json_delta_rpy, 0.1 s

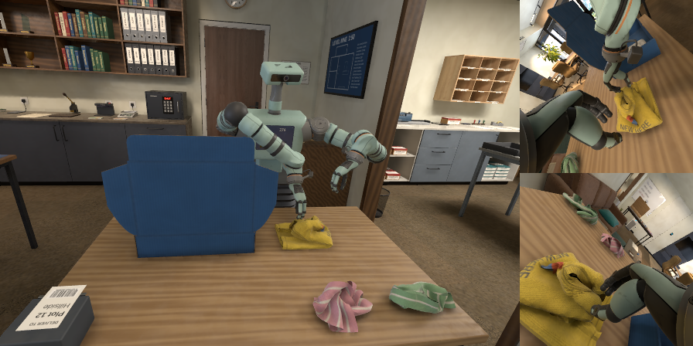R 507 35 96, 0 0 -100, 100 0 0, 27, tips 13 19 105, 18 59 105, 4 59 105. L 486 188 193, 0 0 -100, -50 86 0, 29, tips 12 -19 105, 18 -60 105, 3 -60 105. Base. Camera 1314 -241 566, -93 14 -35, 13 99 5

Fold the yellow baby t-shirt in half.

{"right": {"position": {"x": -0.4, "y": -0.6, "z": -7.1}}}
